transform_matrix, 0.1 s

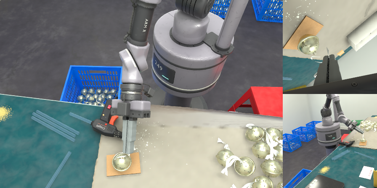R 526 265 112, 54 62 -56, -47 78 41, 2. Camera 646 492 744, -35 -47 -81, -80 60 0
matrix: -0.694 -0.474 0.541 0.526 -0.047 0.780 0.624 0.265 -0.718 0.408 -0.564 0.112; gripper: 0.002

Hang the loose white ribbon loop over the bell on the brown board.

matrix: -0.698 -0.410 0.587 0.524 0.074 0.774 0.629 0.264 -0.712 0.483 -0.510 0.104; gripper: 0.005
